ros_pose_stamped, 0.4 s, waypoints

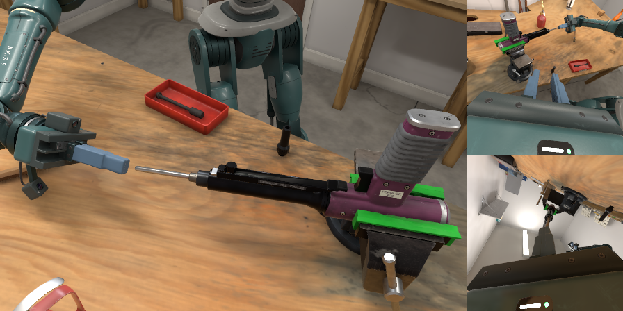R 485 -545 128, 74 67 -4, -55 57 -62, 0. L 538 -12 320, 5 -84 -54, -100 -5 -1, 24. Base. Camera 869 -603 514, -60 39 -70, 49 87 6
right_pose: {position: {x: 0.4853, y: -0.5451, z: 0.1282}, orientation: {x: -0.465, y: 0.550, z: 0.026, w: 0.694}}
right_gripper: {position: 0.0000}
left_pose: {position: {x: 0.5379, y: -0.0123, z: 0.3199}, orientation: {x: 0.635, y: -0.606, z: 0.349, w: 0.327}}
left_gripper: {position: 0.0244}
base: {forward: 0.0000, left: 0.0000, turn_left: 0.000}

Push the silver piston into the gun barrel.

right_pose: {position: {x: 0.5087, y: -0.5166, z: 0.1282}, orientation: {x: -0.472, y: 0.535, z: 0.043, w: 0.699}}
